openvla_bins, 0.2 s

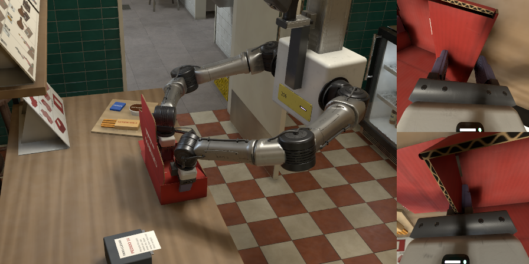R -124 91 1784, -3 86 51, 30 49 -82, 3. L -54 159 1576, -13 63 77, 27 77 -58, 56. Base. Camera 1022, 2 -86 -51

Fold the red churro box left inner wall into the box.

128 128 128 128 128 128 0 127 137 135 94 133 118 153 128 128 128
